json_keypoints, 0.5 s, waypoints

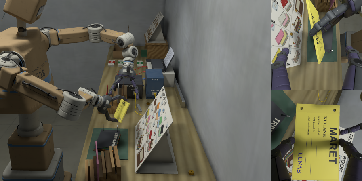R 462 34 180, 67 52 -53, 40 35 85, 99, tips 0 -58 146, 0 58 147. L 479 106 235, -12 -55 -83, -98 -5 17, 126, tips 0 74 146, 0 -74 147. Base. Camera 510 -1379 859, 2 93 -37, 100 -1 2
{"right": {"points": [382.3, -28.7, 243.1, 438.7, 13.4, 129.1, 486.2, 55.0, 230.2], "thumb": [0.0, -58.1, 146.1], "index": [0.0, 57.7, 146.9]}, "left": {"points": [493.3, 171.5, 333.9, 407.5, 102.0, 247.2, 551.2, 109.1, 222.2], "thumb": [0.0, 74.3, 145.8], "index": [0.0, -74.2, 146.9]}, "base": [0.0, 0.0, 0.000]}

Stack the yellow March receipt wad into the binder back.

{"right": {"points": [393.6, -47.9, 229.4, 398.2, 6.4, 110.4, 484.1, 23.2, 167.2], "thumb": [0.0, -43.4, 146.7], "index": [0.0, 36.6, 147.3]}, "left": {"points": [435.8, 148.0, 337.6, 397.6, 104.4, 209.8, 532.8, 83.4, 259.3], "thumb": [0.0, 74.1, 145.9], "index": [0.0, -74.1, 147.0]}, "base": [0.1, -0.1, 0.000]}
